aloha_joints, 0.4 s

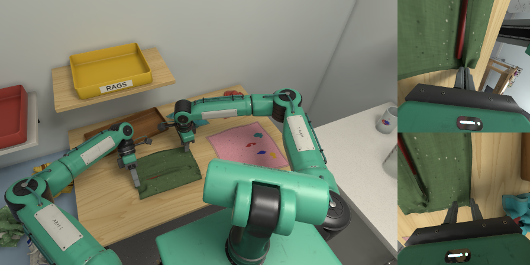R joints 93 25 -100 91 91 -81 -23, 618 -74 32, 2 0 -100, 100 -1 2, 30. L joints 88 32 -101 85 123 -103 -36, 518 164 29, -67 0 -74, -74 0 67, 2. Torso joints 620. Base. Camera -68 157 921, 61 -27 -74, -39 -92 1
[1.540, 0.551, -1.768, 1.481, 2.147, -1.803, -0.634, 0.02, 1.630, 0.435, -1.747, 1.595, 1.597, -1.406, -0.410, 0.27, 0.620, 0.000, 0.000, 0.000]

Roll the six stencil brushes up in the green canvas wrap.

[1.590, 0.614, -1.763, 1.600, 2.098, -1.703, -0.592, 0.03, 1.659, 0.459, -1.709, 1.688, 1.614, -1.408, -0.342, 0.36, 0.620, 0.000, 0.000, 0.000]
